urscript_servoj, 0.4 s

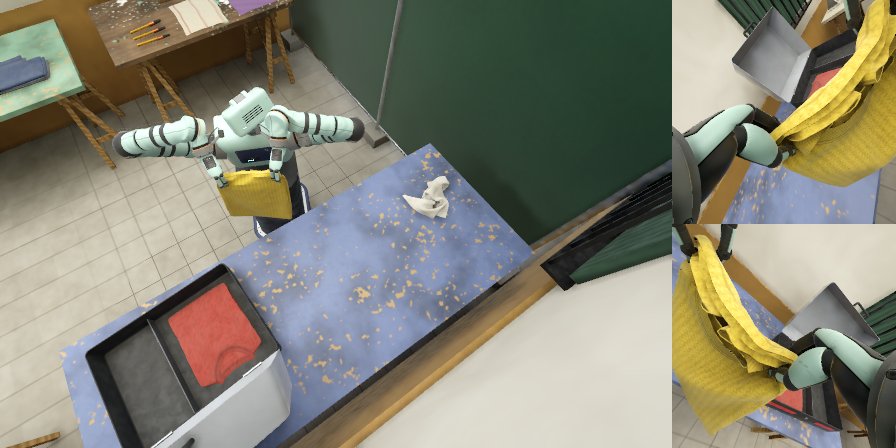R joints 151 74 -78 113 -103 103 -149, 396 -98 442, 7 6 -100, 96 25 8, 1, tips 19 35 103, 18 50 105, 4 47 105. L joints 138 69 -61 112 142 -117 109, 399 91 439, 7 -6 -100, -98 19 -8, 3, tips 12 -36 103, 18 -50 105, 4 -52 105. Torso joints 167. Base. Camera 1052 185 1397, -41 8 -91, 17 99 1
servoj([2.6353, 1.2946, -1.3631, 1.9712, -1.7995, 1.7895, -2.6035]) # right
rq_move(252) # right
set_thumb([0.019, 0.035, 0.103]) # right
set_index([0.018, 0.050, 0.105]) # right
set_middle([0.004, 0.047, 0.105]) # right
servoj([2.4136, 1.2059, -1.0718, 1.9634, 2.4722, -2.0404, 1.8975]) # left
rq_move(246) # left
set_thumb([0.012, -0.036, 0.103]) # left
set_index([0.018, -0.050, 0.105]) # left
set_middle([0.004, -0.052, 0.105]) # left
set_torso([0.167])
set_base([0.000, 0.000, 0.0000])

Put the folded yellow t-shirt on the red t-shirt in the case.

servoj([2.6347, 1.2948, -1.3633, 1.9703, -1.7994, 1.7889, -2.6046]) # right
rq_move(255) # right
set_thumb([0.018, 0.066, 0.083]) # right
set_index([0.016, 0.024, 0.092]) # right
set_middle([0.004, 0.036, 0.098]) # right
servoj([2.4137, 1.2052, -1.0724, 1.9623, 2.4717, -2.0410, 1.8974]) # left
rq_move(255) # left
set_thumb([0.018, -0.067, 0.083]) # left
set_index([0.016, -0.026, 0.093]) # left
set_middle([0.004, -0.039, 0.098]) # left
set_base([0.055, -0.121, 0.0941])
